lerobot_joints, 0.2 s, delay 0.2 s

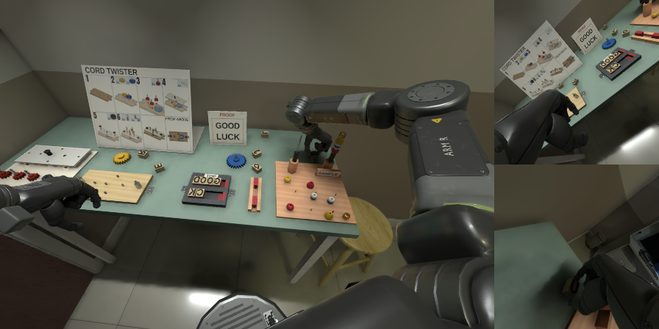R joints 102 48 -126 75 -103 91 -56, 494 -471 29, -11 2 -99, -14 -99 0, 15, tips 15 26 124, 16 68 125, 7 44 72, -10 40 64, -21 40 57. L joints 93 76 -86 130 76 -61 29, 397 240 144, 0 0 -100, -88 48 0, 24, tips 16 -20 124, 16 -73 125, 6 -43 74, -10 -40 66, -21 -39 59. Torso joints 308. Base. Head -20 45. Camera 83 -28 526, 64 -24 -73, -35 -94 1
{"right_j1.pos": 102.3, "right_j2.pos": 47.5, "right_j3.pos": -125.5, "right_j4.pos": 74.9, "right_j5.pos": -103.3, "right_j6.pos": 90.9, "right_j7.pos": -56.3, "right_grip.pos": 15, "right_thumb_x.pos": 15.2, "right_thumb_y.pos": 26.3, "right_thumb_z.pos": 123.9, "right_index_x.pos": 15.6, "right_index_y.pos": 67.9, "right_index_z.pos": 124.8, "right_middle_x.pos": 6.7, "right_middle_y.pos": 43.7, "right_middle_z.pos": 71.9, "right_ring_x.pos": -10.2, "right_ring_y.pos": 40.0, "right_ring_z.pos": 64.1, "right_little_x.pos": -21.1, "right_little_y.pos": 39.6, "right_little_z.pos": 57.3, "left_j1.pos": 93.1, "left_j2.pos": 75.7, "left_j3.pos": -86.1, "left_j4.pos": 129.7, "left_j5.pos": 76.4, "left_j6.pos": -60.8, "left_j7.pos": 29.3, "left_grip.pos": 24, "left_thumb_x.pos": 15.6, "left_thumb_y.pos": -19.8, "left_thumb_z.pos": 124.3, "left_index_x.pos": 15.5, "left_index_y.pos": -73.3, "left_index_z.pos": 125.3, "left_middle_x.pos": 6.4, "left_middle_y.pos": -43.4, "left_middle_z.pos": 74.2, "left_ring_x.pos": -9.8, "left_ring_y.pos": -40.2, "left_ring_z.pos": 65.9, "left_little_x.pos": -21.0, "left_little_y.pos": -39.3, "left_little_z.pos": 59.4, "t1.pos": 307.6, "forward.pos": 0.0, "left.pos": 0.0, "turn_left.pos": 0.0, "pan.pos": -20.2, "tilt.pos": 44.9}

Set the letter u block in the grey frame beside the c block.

{"right_j1.pos": 104.0, "right_j2.pos": 43.3, "right_j3.pos": -120.9, "right_j4.pos": 71.7, "right_j5.pos": -96.7, "right_j6.pos": 96.1, "right_j7.pos": -53.3, "right_grip.pos": 0, "right_thumb_x.pos": 16.2, "right_thumb_y.pos": 46.4, "right_thumb_z.pos": 117.9, "right_index_x.pos": 18.4, "right_index_y.pos": 49.3, "right_index_z.pos": 119.1, "right_middle_x.pos": 6.7, "right_middle_y.pos": 43.7, "right_middle_z.pos": 68.0, "right_ring_x.pos": -10.1, "right_ring_y.pos": 40.0, "right_ring_z.pos": 59.9, "right_little_x.pos": -20.1, "right_little_y.pos": 39.7, "right_little_z.pos": 54.6, "left_j1.pos": 93.1, "left_j2.pos": 75.7, "left_j3.pos": -86.1, "left_j4.pos": 129.7, "left_j5.pos": 76.4, "left_j6.pos": -60.8, "left_j7.pos": 29.3, "left_grip.pos": 25, "left_thumb_x.pos": 15.9, "left_thumb_y.pos": -20.0, "left_thumb_z.pos": 124.3, "left_index_x.pos": 15.4, "left_index_y.pos": -73.4, "left_index_z.pos": 125.3, "left_middle_x.pos": 6.4, "left_middle_y.pos": -43.4, "left_middle_z.pos": 74.4, "left_ring_x.pos": -9.9, "left_ring_y.pos": -40.3, "left_ring_z.pos": 65.7, "left_little_x.pos": -20.8, "left_little_y.pos": -39.3, "left_little_z.pos": 59.4, "t1.pos": 307.7, "forward.pos": 0.0, "left.pos": 0.0, "turn_left.pos": 0.0, "pan.pos": -20.1, "tilt.pos": 44.9}
